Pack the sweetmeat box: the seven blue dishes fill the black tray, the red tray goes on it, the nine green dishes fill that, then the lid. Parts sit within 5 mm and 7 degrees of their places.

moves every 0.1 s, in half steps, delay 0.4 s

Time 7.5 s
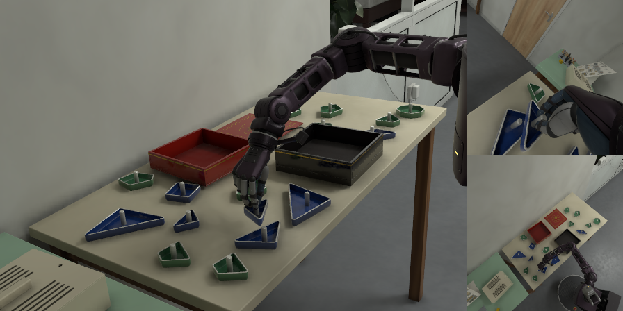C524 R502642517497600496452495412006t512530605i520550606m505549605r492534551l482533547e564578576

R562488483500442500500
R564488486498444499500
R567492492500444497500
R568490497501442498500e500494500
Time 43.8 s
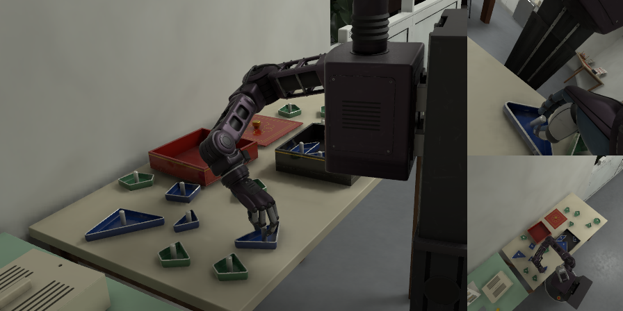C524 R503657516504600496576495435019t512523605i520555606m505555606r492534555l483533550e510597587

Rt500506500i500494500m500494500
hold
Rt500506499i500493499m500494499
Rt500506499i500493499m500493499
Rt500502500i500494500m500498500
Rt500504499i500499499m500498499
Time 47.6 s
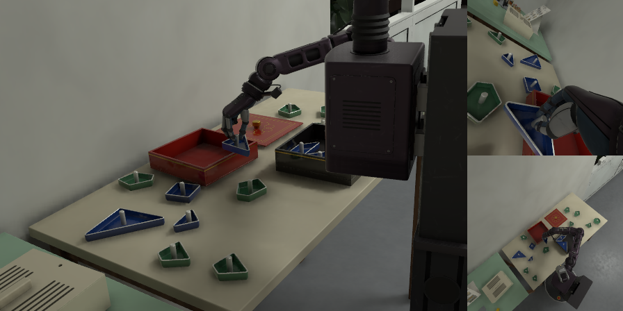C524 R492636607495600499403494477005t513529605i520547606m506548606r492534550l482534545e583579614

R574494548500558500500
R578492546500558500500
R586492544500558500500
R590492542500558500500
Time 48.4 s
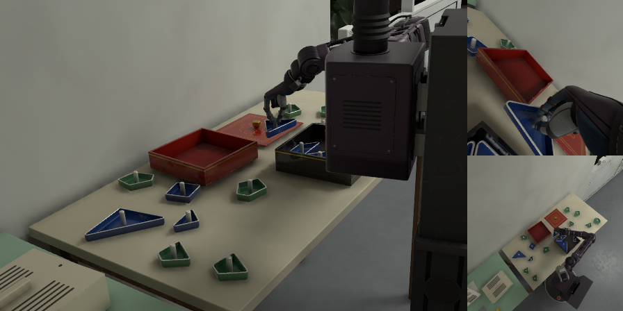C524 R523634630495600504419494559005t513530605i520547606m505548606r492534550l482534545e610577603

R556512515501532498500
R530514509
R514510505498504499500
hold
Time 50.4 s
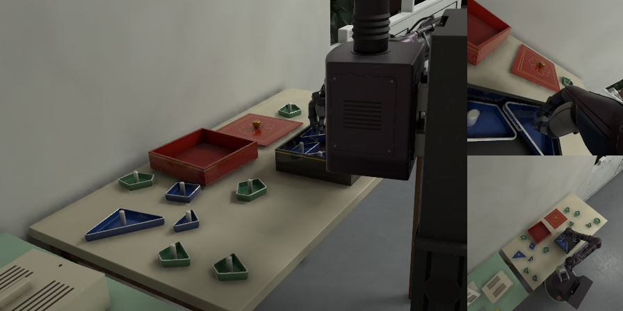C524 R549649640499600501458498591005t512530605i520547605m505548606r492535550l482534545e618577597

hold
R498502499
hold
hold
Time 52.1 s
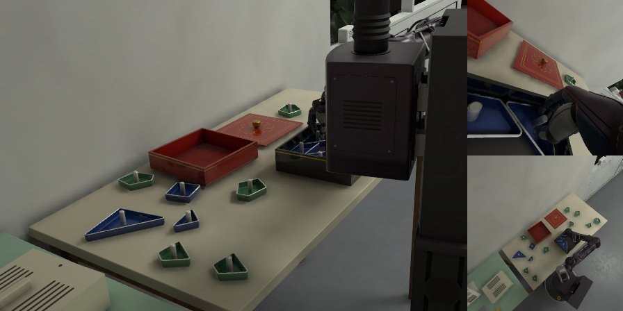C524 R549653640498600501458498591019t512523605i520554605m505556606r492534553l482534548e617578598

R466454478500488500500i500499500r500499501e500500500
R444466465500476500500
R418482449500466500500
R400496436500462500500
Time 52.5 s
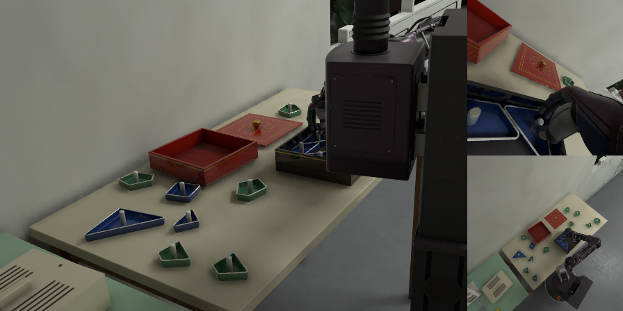C524 R548647639498600501458498591020t513523605i520556605m505555606r492534555l482534549e618576597

R391504429502462501500
R388506430502464501500
R389506428500464500500
R389506428500466500500
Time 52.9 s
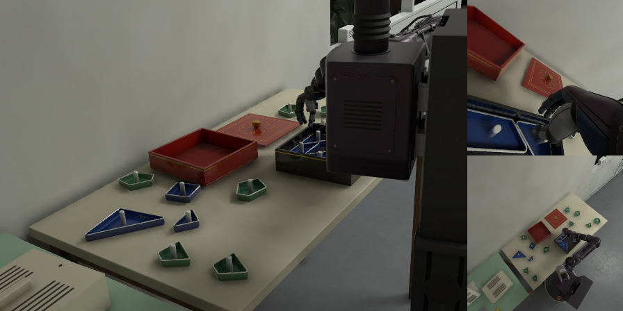C524 R535641631498600501441498581019t513523605i520555605m505555606r492533556l482534549e612577602

R390506427502468501500
R389506428500470503500
R391506429500474503500e386510519
R390506427502476501500e381506511
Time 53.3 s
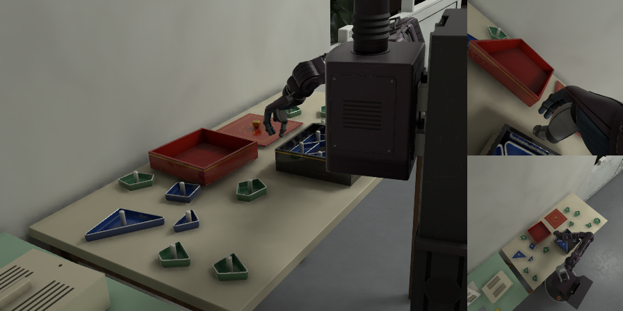C524 R512642616498600501422497562019t513523605i520555605m505555606r492533556l482534549e593579612

R391506429502478501500e378508499
R392508428500478503500e385510489
R395506430500480503500e389510480
R398510432502484501500e390510471
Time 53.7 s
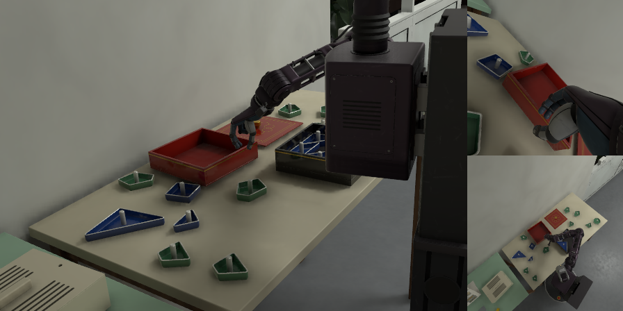C524 R488644601497600501411496544019t513523605i520555605m505555606r492533556l482534549e567582616

R415514444502488501500
R435518456500492503500
R464520474
R484516488
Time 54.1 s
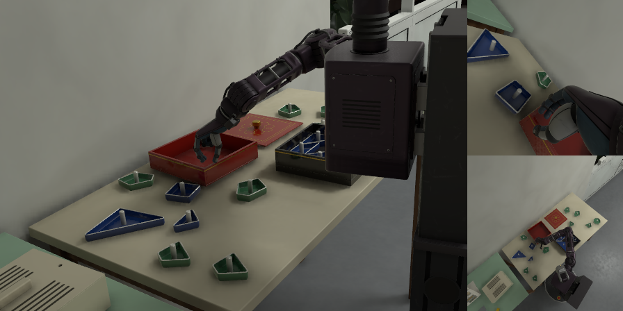C524 R465646586496600501405496530019t513523605i520555605m505555606r492533556l482534549e542584612

R493508495
R500502497
hold
hold
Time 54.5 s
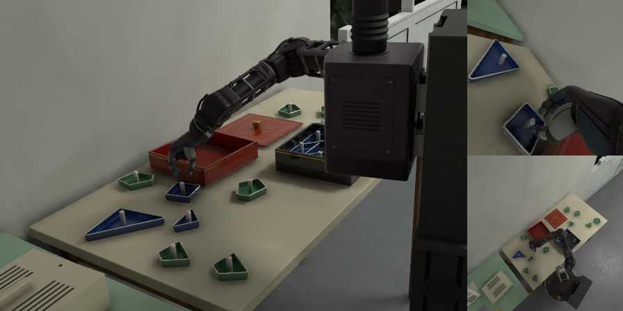C524 R453650578495600501403495526019t513523605i520555605m505555606r492533556l482534549e532587607

hold
hold
R501512498500498500500
R501524498
R501528498
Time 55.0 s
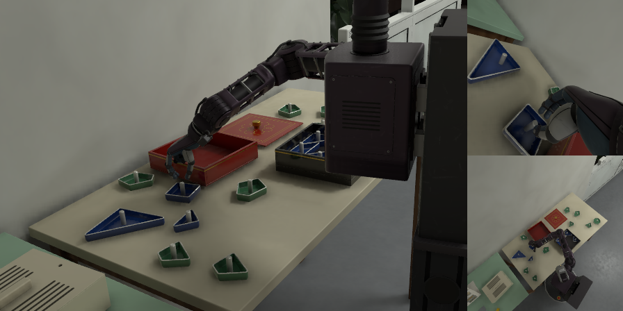C524 R453651578495600501404495526019t513523605i520555605m505555606r492533556l482534549e532588607

R501524498
R500518497
R500510497
R501504498
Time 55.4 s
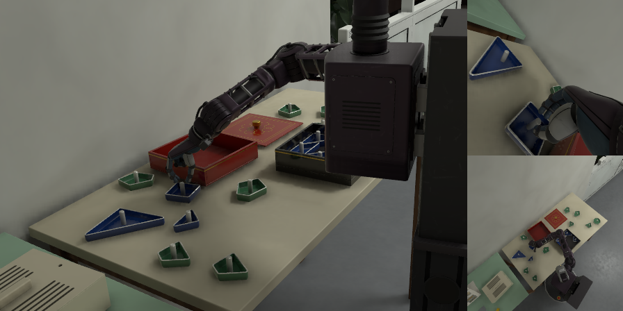C524 R453655578495600501403495525019t513523605i520555605m505555606r492533556l482534549e532590607

hold
R501500498
hold
Rt500506500i500496500m500494500l501499501
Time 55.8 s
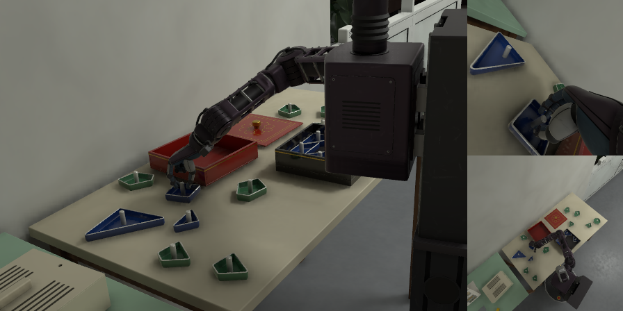C524 R453658578495600501403495525019t513523605i520555605m505555606r492533556l482534549e532592606

hold
Rt500506500i500495500m500494499
Rt500505500i500495500m500494499
Rt500505500i500495500m500495500
Rt500502499i500499500m500499500
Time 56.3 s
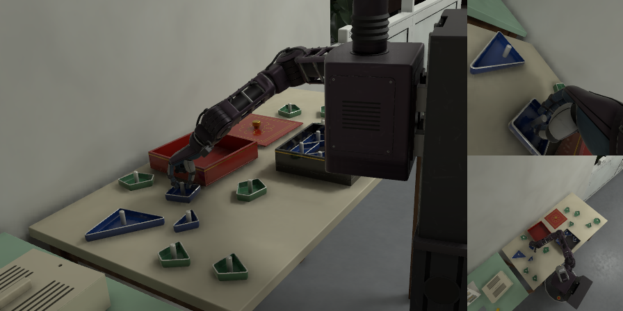C524 R453658578495600501403495525011t513527605i520552605m505551606r492533556l482533550e532592606

Rt500507497i499498499m500498498r500501498l500500499
Rr500500497l500500498
R500498497t500507498i499496499m500496498
R500488497r500500498l500500498
R501474498
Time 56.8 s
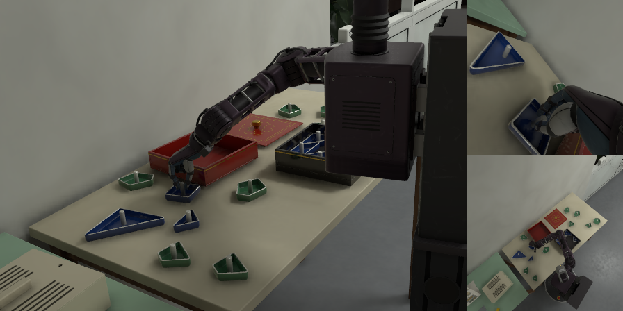C524 R453658578495600501403495525006t513529605i521549606m505548606r492533556l482533550e532592606

R501456498
R503440500t501507498m500497499r500501498l500501499e507460510
R517434504
R533438512500498500500
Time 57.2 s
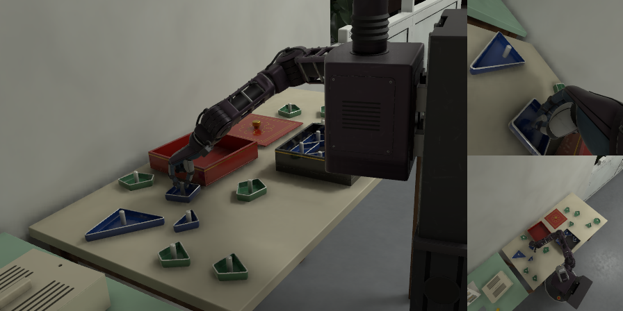C524 R453656578495600501403495525005t513530605i520549606m505548605r492534553l482533548e532591607

R560452523500496500500
R583468532500494500500
R601480540500490500500
R612488546500488497500
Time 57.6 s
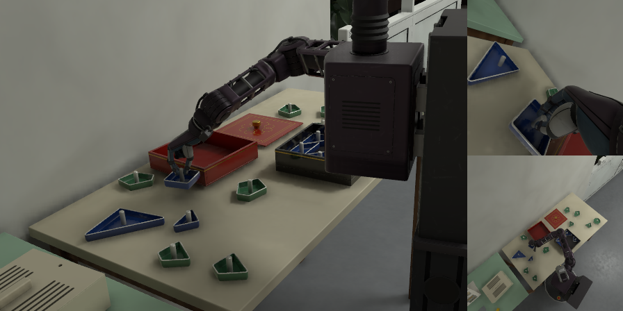C524 R455644579495600501403495525005t513530605i520549606m505548605r492534551l482534546e536583610

R617492546500488497500
R618494548500488500500
R618494548500486500500
R618494548500484497500
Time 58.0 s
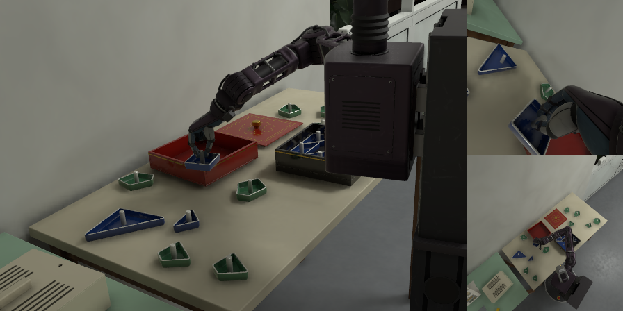C524 R473638587494600501402494519005t513530605i520549606m505548605r492535551l482534546e559580616

R617494549500482497500
R616492548500482500500
R616492551500482500500e614504434
R614494550501480498500
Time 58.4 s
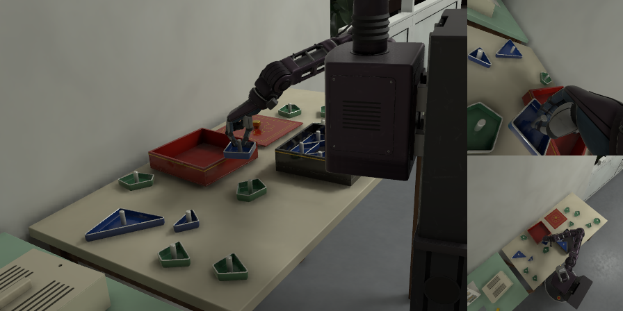C524 R498637598495600501401494510005t513530605i520549606m505548605r492535551l482534546e591579612

R613494549500478500500
R614494550498478499500e565510440
R614494550498478499500e550520447
R610496549501476498500e532522462
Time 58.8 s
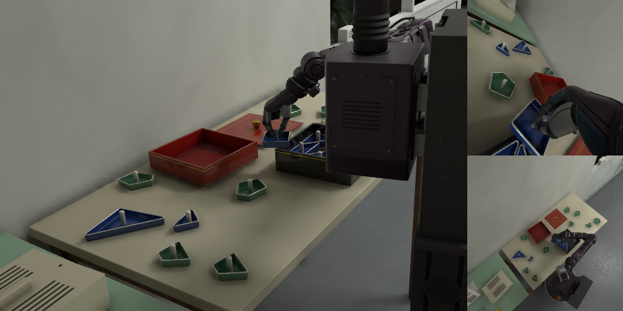C524 R523635608495600500400495497005t513530605i520549606m505548605r492535551l482534546e615579599

R593504542501478498500
R571510531500482500500
R545512520500488497500
R522512511500496497500
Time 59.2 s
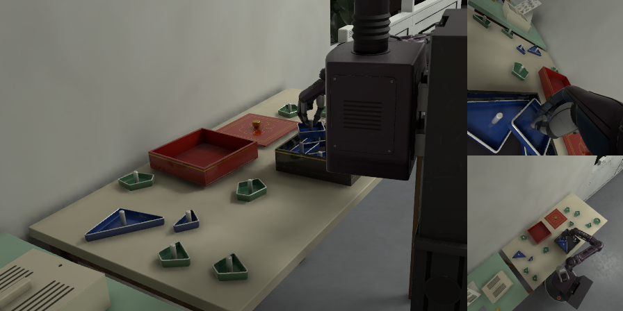C524 R548634619494600499402494481005t513530605i520549606m505548605r492535551l482534546e626583588

R508508503
R502502501
hold
hold
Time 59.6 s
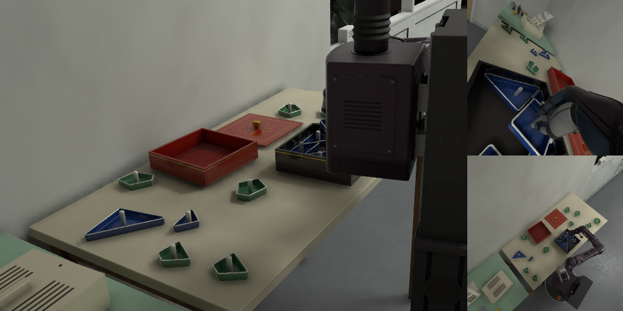C524 R561636625495600498405494469005t513530605i520549606m505548605r492535551l482534546e628584586

hold
hold
hold
R496498499
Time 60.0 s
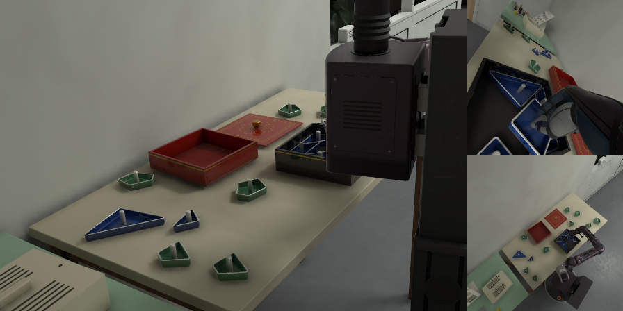C524 R562637625495600498405495470005t513530605i520549606m505548605r492535551l482534546e628584586

hold
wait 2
R497502500497494500500
R497508500493490503500
R497518500
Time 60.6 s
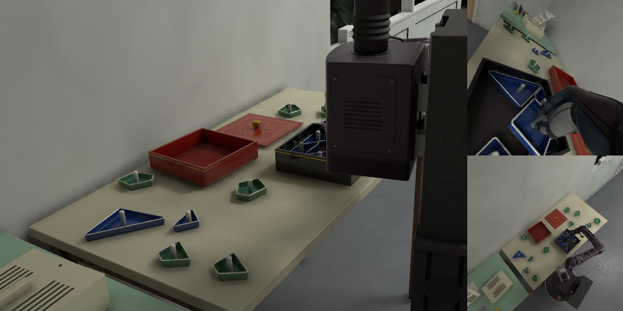C524 R562637625495600498405495470005t513530605i520549606m505548605r492535551l482534546e628584586

R498528499
R498534499
R498536499
R498534499
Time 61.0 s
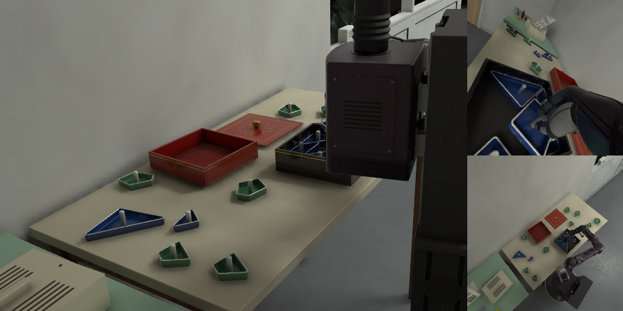C524 R562639626494600495406492466005t513530605i520549606m505548605r492535551l482534546e626585588

R498530499
R498524499
R498520499
R498516499
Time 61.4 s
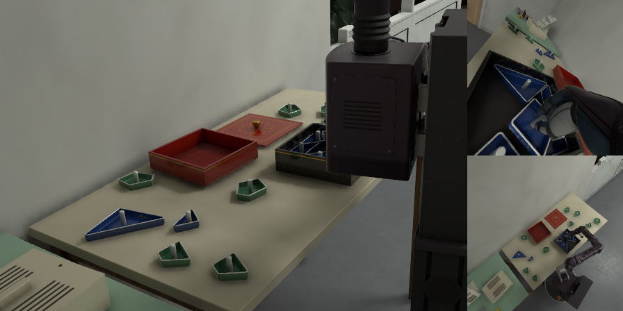C524 R562647626494600495406492466005t513530605i520549606m505548605r492535551l482534546e625587589

R498512499
R498508499
R497504498
hold
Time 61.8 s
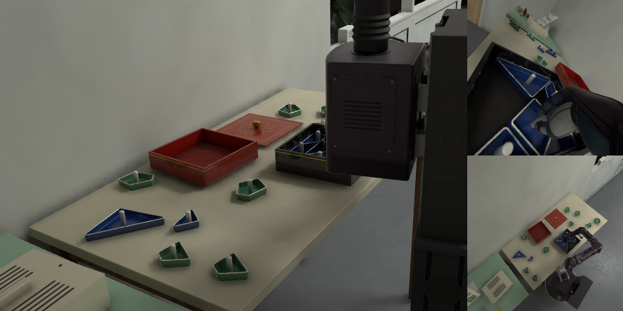C524 R562652626494600495406492466005t513530605i520549606m505548605r492535551l482534546e624588590

hold
hold
Rt500503499i500498499m500498499
Rt500499500i500499500m500499500
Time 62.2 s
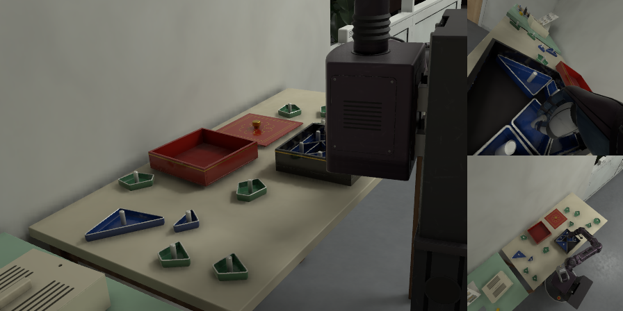C524 R561653626494600495406493466006t513530605i520549606m505548605r492535551l482534546e624588590

Rt500498500i500502500m500502500
Rt500496500i500505500m500505500
Rt500494500i500507500m500508500r500500501l500500501
Rt500495500r500500502l500499502
R498500499t500498500i500502500m500503500r500500503
Rr500500502l500499502
R498494499r500500502
R498482499l501500501
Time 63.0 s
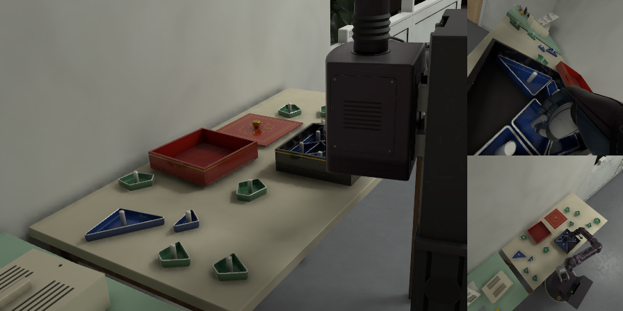C524 R561653626494600495406493466017t513525605i520554606m505554605r492534551l482534547e624588590

R494468498
R487454498r500499501l500500501
R468450497
R443458494
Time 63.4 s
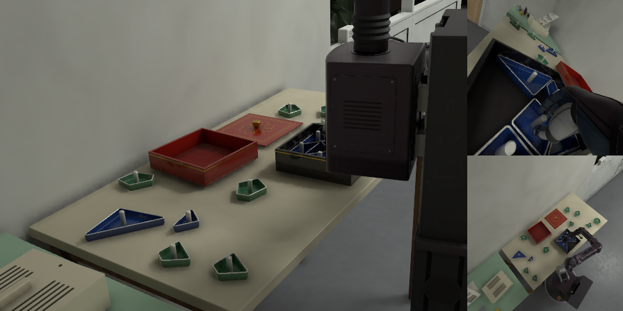C524 R562652626494600495406493466019t513523605i520555606m505555605r492534554l482532549e624588590

R413474492
R387490486500502500500
R372500480
R369504473502502501500
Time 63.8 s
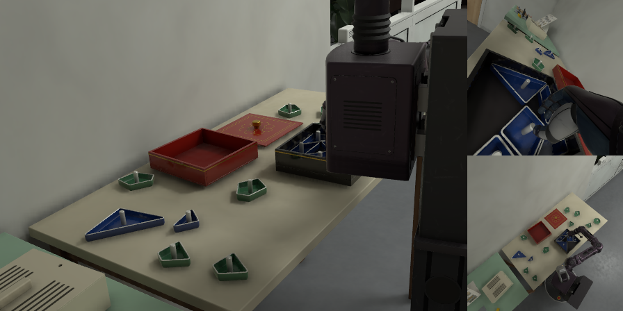C524 R557643625494600495406493466019t513524605i520555606m505555605r492533555l482532550e623585592

R369504463503504500500
R373504454
R376504446502502501500
R382504438502502501500
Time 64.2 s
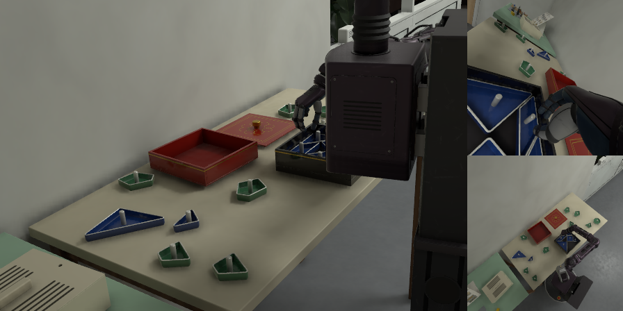C524 R533641622494600495406493467019t513524605i520555606m505555605r492533556l482532550e609582603

R387504427502504501500e402490531
R394504417e398486523
R400504409502502501500e392486517
R409506403502504501500e392490507
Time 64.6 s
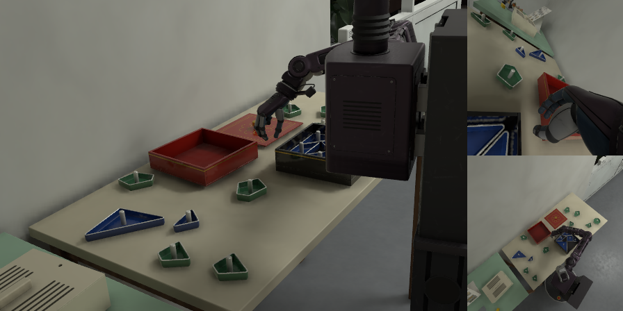C524 R507642612495600496405494468019t513524605i520555606m505555605r492533556l482532550e589579613

R416506394
R427504389502502501500
R437504381502502501500
R444504379
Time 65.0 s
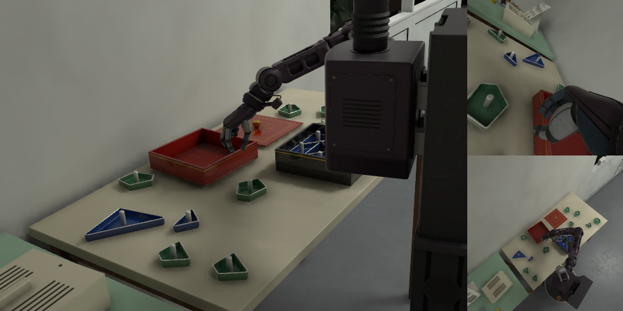C524 R485643594495600497405495470019t513524605i520555606m505555605r492533556l482532550e566577616

R451506376502504501500e400528465
R458506377e401528456
R468510384e412530454
R477518408499502502500e433534457
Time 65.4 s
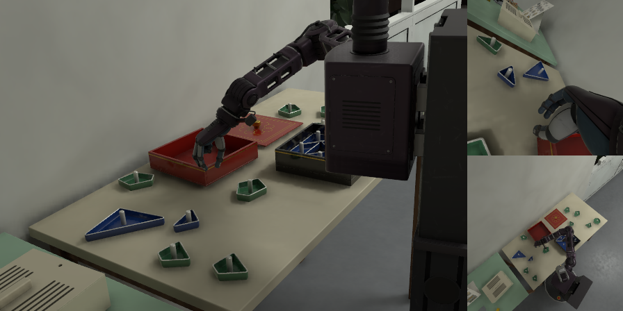C524 R470645570495600498404495471019t513524605i520555606m505555605r492533556l482532550e543580612

R486520436e454526467
R494518464e475518480
R499514484e491514491
R501506496
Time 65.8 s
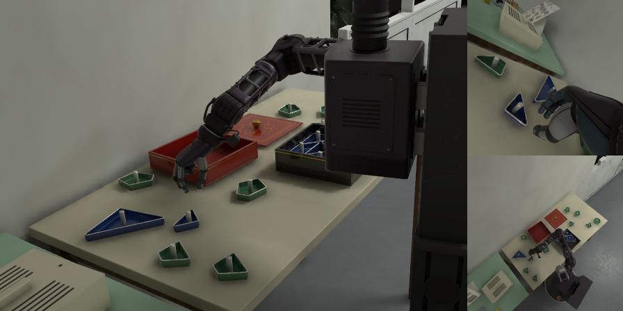C524 R461647546495600499404495473019t513524605i520555606m505555605r492533556l482532550e524587603

hold
hold
hold
hold
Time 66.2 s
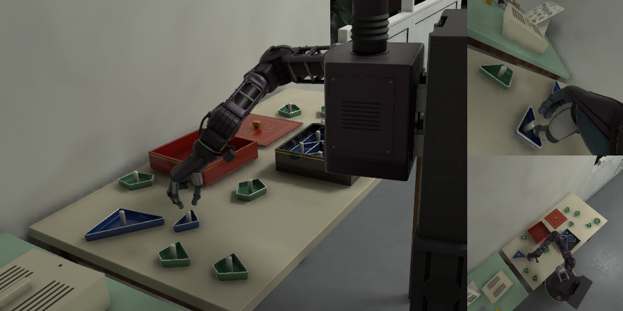C524 R460650539495600498404495474019t513524605i520555606m505555605r492533556l482532550e521589600

hold
R504500498
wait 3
R500510497501500498500
R501522496
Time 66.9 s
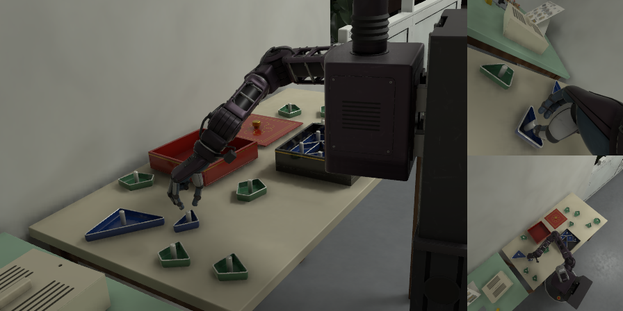C524 R460651539495600498404494474019t513524605i520555606m505555605r492533556l482532550e522590600

R501528496
R502524497
R501518498
R501510498502502501500
R501506498
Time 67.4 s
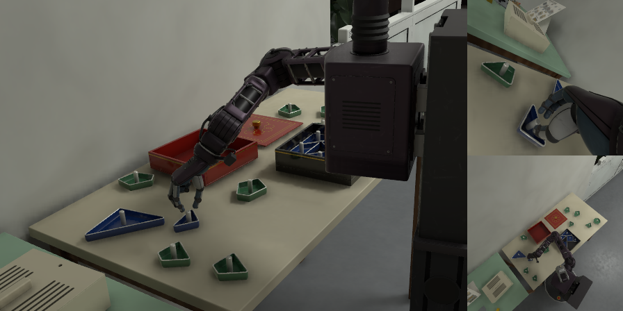C524 R460654539496600499404495474019t513524605i520555606m505555605r492533556l482532550e521592600

R500502497500500500500
hold
hold
R501498498t500506500i500494500m500495500
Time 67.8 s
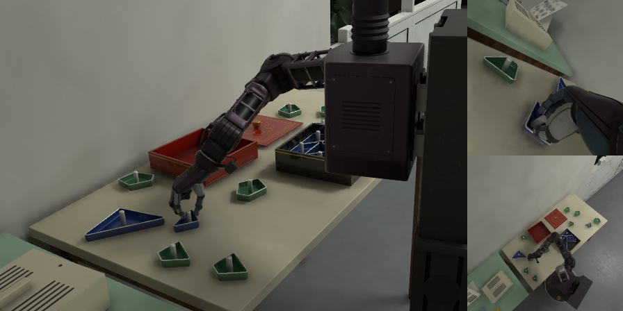C524 R461657539495600499403495474019t513524605i520555606m505555605r492533556l482532550e521594599

hold
Rt500506500i499493500m500494500
Rt500506500i499493500m500494500
Rt500505500i500493500m500494500
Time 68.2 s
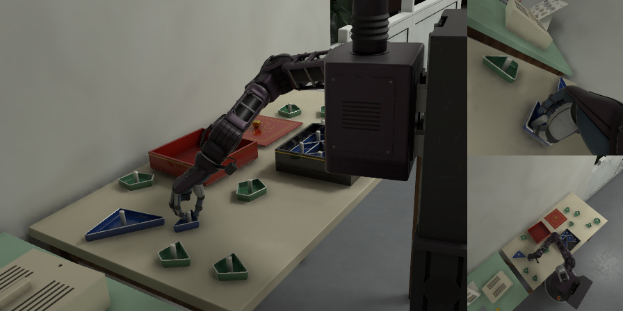C524 R460658539495600499404495474017t513525605i520554606m505554606r492533556l482532550e521594599

Rt500504499i500497499m500498499
Rt500506498i499498498m500498498r500501498l501501498
R501490498t500506497r500500498
R503476500r500500497
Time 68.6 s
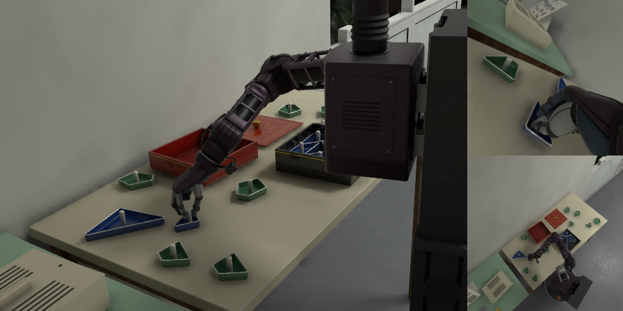C524 R460657539495600499404495474006t513530606i520547607m505549607r492533556l482532550e521594599

R507460507t501505498m500497498l500500498
R512450521
R525450547500502500500e542454535
R540458571r500501499
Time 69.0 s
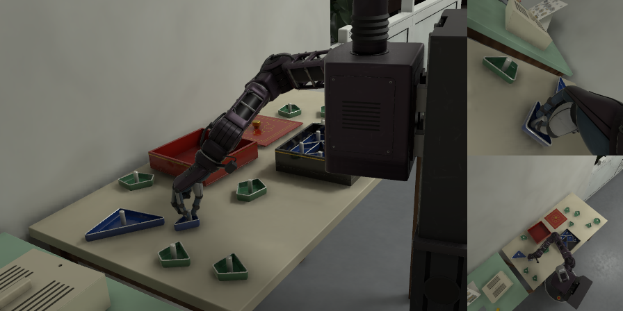C524 R461655539495600499403495474005t513531604i520547606m505550606r492534553l483533548e522593600

R557470589500504500500
R567480602
R575484605501504498500
R579484603501504498500e634472529
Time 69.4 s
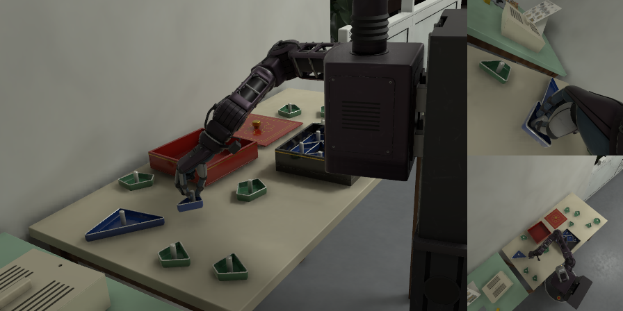C524 R466645549495600499403495475005t513530604i520547606m505550605r492534552l482533547e531585607

R582484598501504498500e636476516
R586484593500504500500
R594484589500504500500
R598484587501504498500
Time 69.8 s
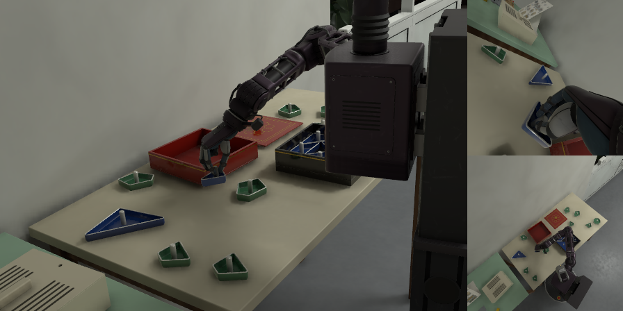C524 R481642572495600499403495478005t513530604i520547606m505550605r492534551l482533547e558579616

R601484579501504498500
R603486576501504498500
R607486571501504498500e615522439
R612488567500504497500e608524432
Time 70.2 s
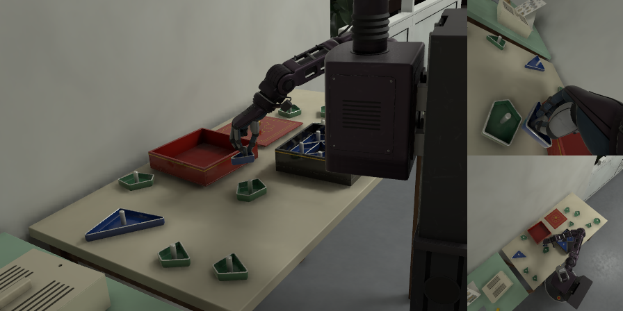C524 R501638591494600499402494481005t513530604i520547606m505550605r492534551l482533547e588579613

R615490560498504499500e590524429
R612490553
R597498542500502497500
R579506534
